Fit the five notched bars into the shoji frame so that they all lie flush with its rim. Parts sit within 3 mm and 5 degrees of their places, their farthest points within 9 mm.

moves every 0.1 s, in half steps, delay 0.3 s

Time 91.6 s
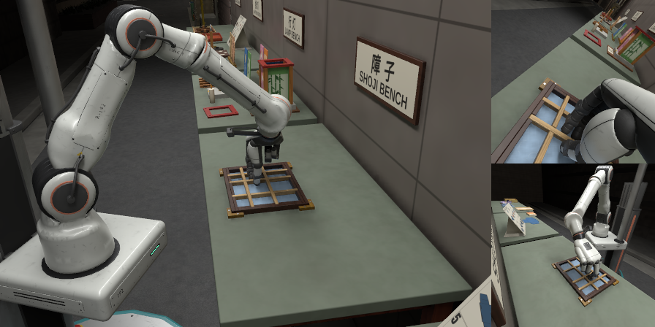C525 R503656554496600503488496599009t521549677i534580678m509580678r486561579l469560572e442534479

R530486488492500500500i500505500r500497509l501497508
R543496485489498500500r500499506l501499505
R543500485489498500500t500501500r500500505
R537500487490498498500r500500503l501500502
R520506492r500500503l500500502
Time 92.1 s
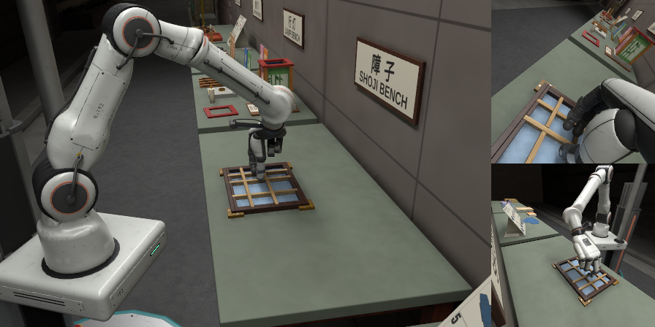C525 R508650552496600500488500599022t521544677i534588678m509588678r486558587l469556579e443535479

R506512497r500500503l500500502
R497520503r500499502l501500502
R496524504r500499502
R496522501499500499500l501499502
R497522497m500504502
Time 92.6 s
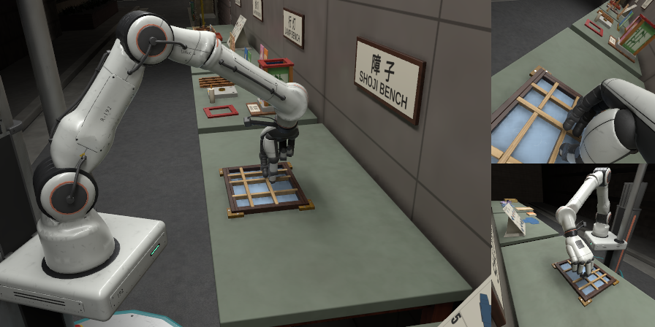C525 R514653550496600494487505599021t521545677i533588678m509587677r486558593l469556583e447537480

Rt500500499i501505501m500505502
Ri501506502m500506503
Ri501507502m500507503
R499524493i501508503
R500528492i501509503m501509504
R499530490i501509503m501509504
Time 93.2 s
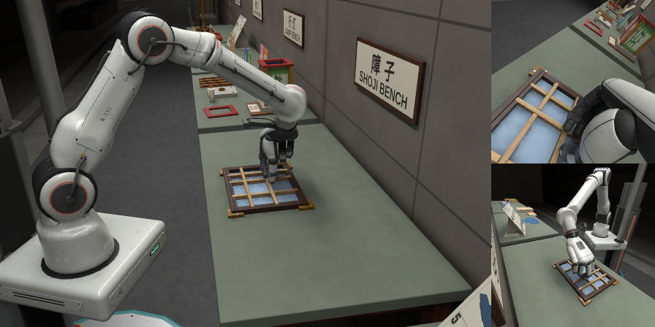C525 R514653551497600495487504599018t521545676i533584676m509584676r486557594l470555585e447538480

R499532487i501510503m501510504
Ri501510503
Ri501510503m501510504
Rm500509504
Rm500509505
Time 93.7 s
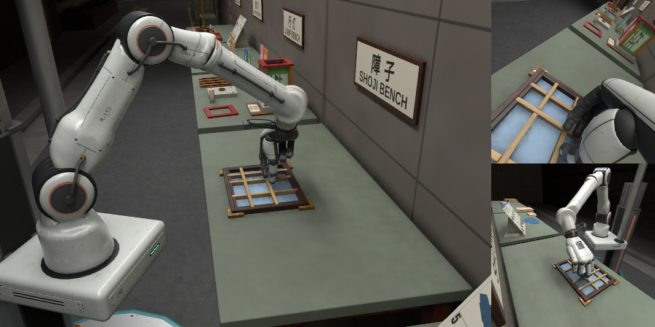C525 R514653550497600497487503599020t521545676i533586677m509586676r486557594l470555585e447537480

Ri501510503m500509505
Rm501510505
R499534490
R499534487i501510503m501510505
R499534487i501510503m500510505
Ri501509503m500509505
Rm500508505
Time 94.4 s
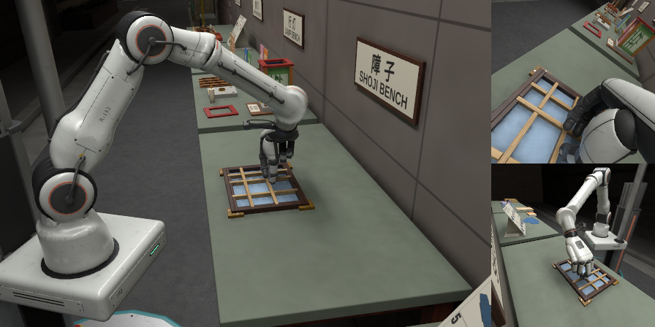C525 R514653550497600497487503599022t521545676i534588678m509588677r486557594l470555585e447537479

hold
R497536491i501507502
R497532491t500498500i501509502m500509504
R496506490
R496476490
R496450496i501505500
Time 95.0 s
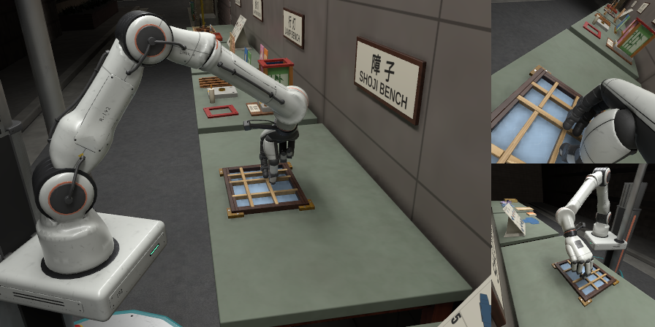C525 R514653549497600497487502599024t521544676i534590679m509589679r486557594l470555585e447537479

R496430498i499495498m500499499
R493422496i499492498m500494497
R492420494m500493496
R492424494i500497499
R492436494
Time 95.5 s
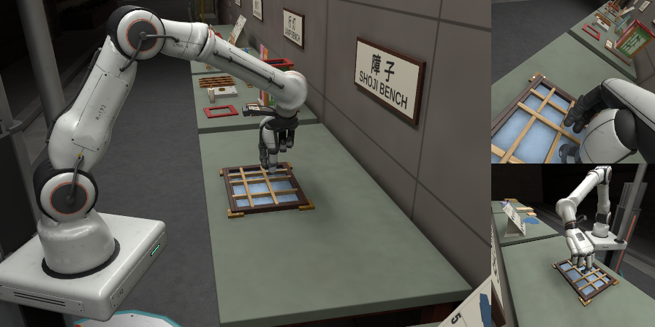C525 R514640548497600494487505599029t521543676i534593679m509594681r486557594l470555585e441533476

R493456496
R494474497
R497488497
hold
hold
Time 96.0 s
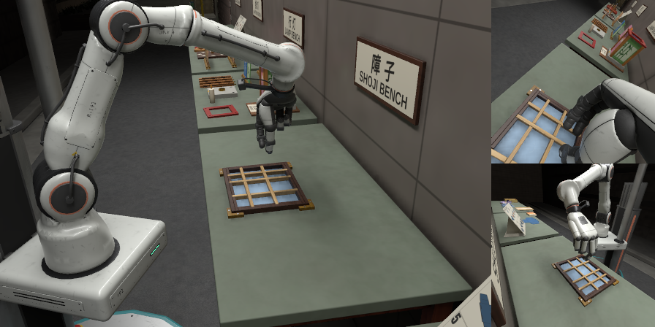C525 R512625547497600494487505599026t521543676i534590678m509590678r486557594l470555585e436530474

hold
hold
hold
hold
hold
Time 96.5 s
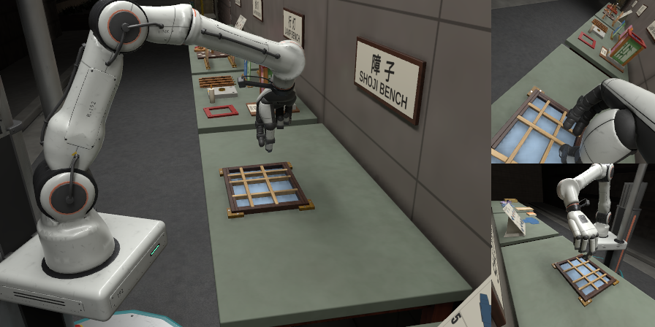C525 R512625547497600494487506599026t521543676i534590678m509590678r486557594l470555585e436529474

hold
hold
hold
hold
hold
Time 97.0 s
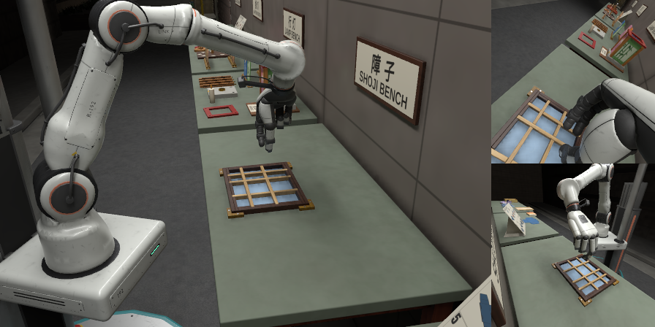C525 R512625547497600494487505599026t521543676i534590678m509590678r486557594l470555585e436530474

done
